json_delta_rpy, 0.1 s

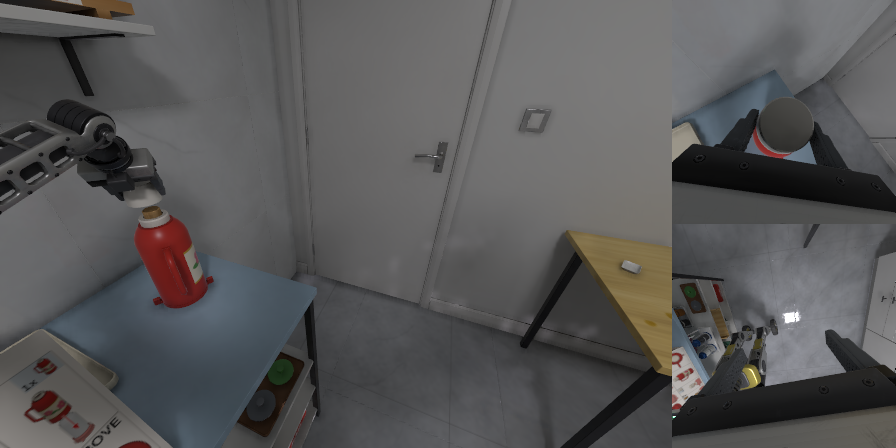R 345 -397 529, 0 0 -100, 0 -100 0, 110. L 519 607 326, 47 39 -79, 64 -77 -1, 69. Base. Head 16 31. Camera 127 25 565, 82 24 -52, 28 -96 0

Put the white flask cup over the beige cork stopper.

{"left": {"position": {"x": 0.2, "y": -0.6, "z": -0.9}, "grip": 0.53}}
